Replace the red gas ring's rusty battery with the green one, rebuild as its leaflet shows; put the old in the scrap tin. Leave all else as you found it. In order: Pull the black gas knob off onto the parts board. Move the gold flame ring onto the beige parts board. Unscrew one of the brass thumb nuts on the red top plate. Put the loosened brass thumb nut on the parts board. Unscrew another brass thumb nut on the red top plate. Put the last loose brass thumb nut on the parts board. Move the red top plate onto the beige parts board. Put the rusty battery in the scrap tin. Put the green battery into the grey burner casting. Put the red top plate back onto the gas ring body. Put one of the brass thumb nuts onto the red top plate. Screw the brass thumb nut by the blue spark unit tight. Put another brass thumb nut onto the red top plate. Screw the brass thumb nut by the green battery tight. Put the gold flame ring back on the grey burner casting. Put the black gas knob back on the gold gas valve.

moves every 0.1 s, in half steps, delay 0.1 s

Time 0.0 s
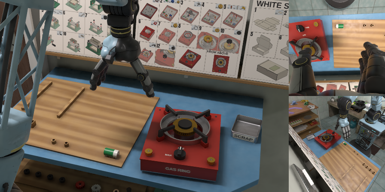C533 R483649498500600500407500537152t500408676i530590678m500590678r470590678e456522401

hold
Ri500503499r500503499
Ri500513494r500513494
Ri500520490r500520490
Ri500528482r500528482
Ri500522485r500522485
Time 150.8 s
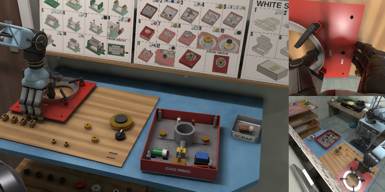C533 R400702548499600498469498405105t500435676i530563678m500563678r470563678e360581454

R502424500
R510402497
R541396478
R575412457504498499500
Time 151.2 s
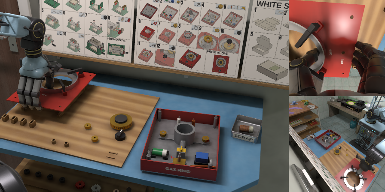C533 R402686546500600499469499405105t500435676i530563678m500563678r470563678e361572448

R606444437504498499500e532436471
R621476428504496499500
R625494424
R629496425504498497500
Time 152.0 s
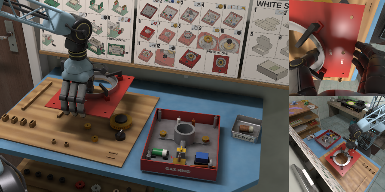C533 R448679519499600499473499404105t500435676i530563678m500563678r470563678e379555445

R627494426504498497500
R625494424504496497500e567476503
R627494424
R627494424504498497500
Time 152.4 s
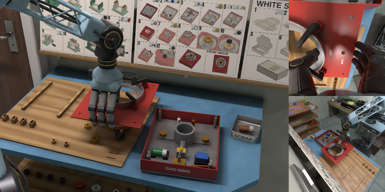C533 R474679504499600499476499403105t500435676i530563678m500563678r470563678e393550447

R627494426504498497500
R627496426504498497500
R625494426504498497500
R625494426506498499500e587494504
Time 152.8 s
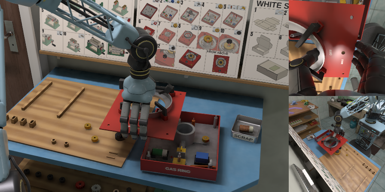C533 R500679489499600498477498403105t500435676i530563678m500563678r470563678e410548449

R621494428506496499500e587496504
R612498434e585500502
R586504448e570500498
R559514463
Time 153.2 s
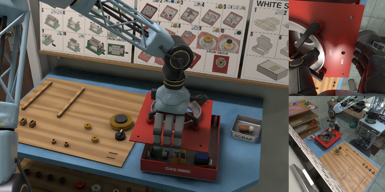C533 R526680474499600499479498402105t500435676i530563678m500563678r470563678e431549452

R530526484
R511532494504498497500
R500522498
hold
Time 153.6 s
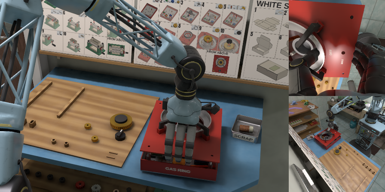C533 R530686471499600498480498402105t500435676i530563678m500563678r470563678e436552454

hold
hold
R500496500508500497500
hold
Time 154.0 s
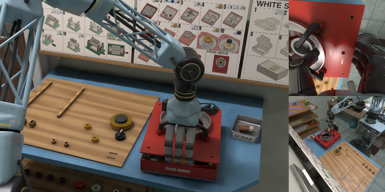C533 R530686471499600498480498402105t500435676i530563678m500563678r470563678e436552455

hold
R498494500506500499500
hold
R500494500
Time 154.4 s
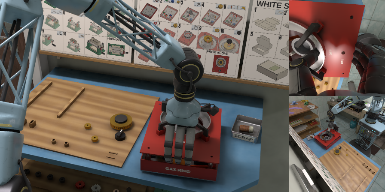C533 R529686471500600500480500402105t500435676i530563678m500563678r470563678e436551454

R500494500506500499500
R500496500
R500500500
R502504500
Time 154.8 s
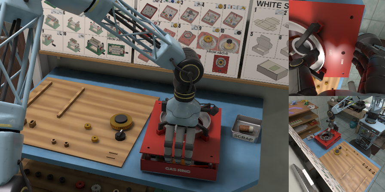C533 R529686471500600500480500402105t500435676i530563678m500563678r470563678e436551454

R502508500504500497500
R502506500
R500508500
R500508500504500499500
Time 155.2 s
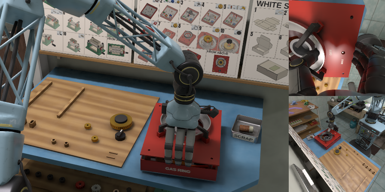C533 R530689472501600500480500402105t500435676i530563678m500563678r470563678e437552455

R500496500
hold
hold
hold
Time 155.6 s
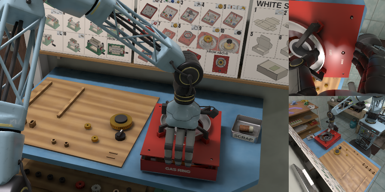C533 R530689472500600499480499402105t500435676i530563678m500563678r470563678e437553456

hold
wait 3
R500498498
R498504498
R498508498
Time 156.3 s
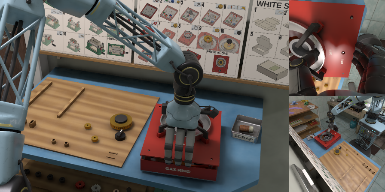C533 R530689472500600499480499402105t500435676i530563678m500563678r470563678e437553456

R500508500
R500506500
R500506500
R500506500
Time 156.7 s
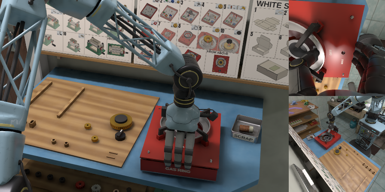C533 R530692472500600499480499402105t500435676i530563678m500563678r470563678e438554457

R500506500
R500502498
hold
R500500500
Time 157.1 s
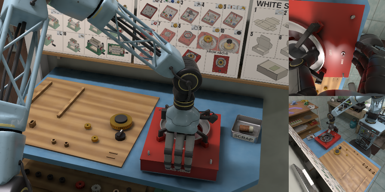C533 R530693471501600500480500402105t500435676i530563678m500563678r470563678e438554457

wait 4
R500496500
hold
hold
hold
R500496500
hold
R500496500504500499500
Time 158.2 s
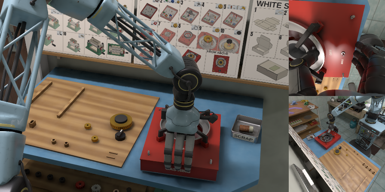C533 R530693471501600500480500402105t500435676i530563678m500563678r470563678e438554457

hold
R500500500500500500500t500539496i500479500m500479500r500479500
R500502500498500500500t500513500i500493500m500493500r500493500
R500504500t500499500i500501500m500501500r500501500
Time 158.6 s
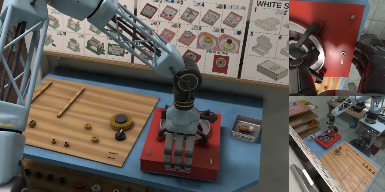C533 R530693471501600499480500402105t500435676i530563678m500563678r470563678e438555457

hold
hold
Rt500500501i500501500m500501500r500501500
R500496500t500498500i500503500m500503500r500503500
